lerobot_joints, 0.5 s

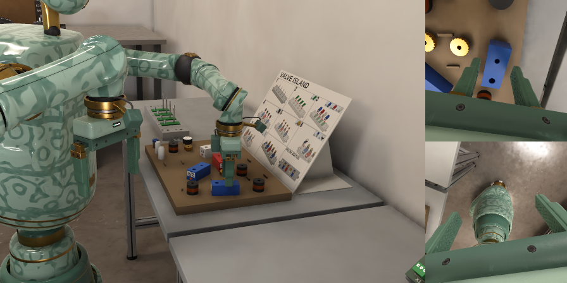R joints 139 86 -108 138 -117 128 -141, 311 -341 182, 0 0 -100, -50 -86 0, 110. L joints 97 6 -93 75 121 -104 111, 520 -13 46, 0 1 -100, 16 -99 0, 46. Torso joints 289. Base. Camera 531 -1057 520, -5 94 -34, 100 6 3
{"right_j1.pos": 139.3, "right_j2.pos": 85.6, "right_j3.pos": -107.8, "right_j4.pos": 138.1, "right_j5.pos": -117.1, "right_j6.pos": 127.9, "right_j7.pos": -141.4, "right_grip.pos": 100, "left_j1.pos": 96.6, "left_j2.pos": 5.8, "left_j3.pos": -93.4, "left_j4.pos": 75.0, "left_j5.pos": 120.6, "left_j6.pos": -103.9, "left_j7.pos": 110.9, "left_grip.pos": 41, "t1.pos": 288.7, "forward.pos": 0.0, "left.pos": 0.0, "turn_left.pos": 0.0}

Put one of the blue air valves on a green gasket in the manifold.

{"right_j1.pos": 139.3, "right_j2.pos": 85.6, "right_j3.pos": -107.8, "right_j4.pos": 138.1, "right_j5.pos": -117.1, "right_j6.pos": 127.9, "right_j7.pos": -141.4, "right_grip.pos": 100, "left_j1.pos": 94.1, "left_j2.pos": 5.6, "left_j3.pos": -94.0, "left_j4.pos": 74.4, "left_j5.pos": 117.5, "left_j6.pos": -101.8, "left_j7.pos": 109.7, "left_grip.pos": 41, "t1.pos": 288.7, "forward.pos": 0.0, "left.pos": 0.1, "turn_left.pos": 0.0}
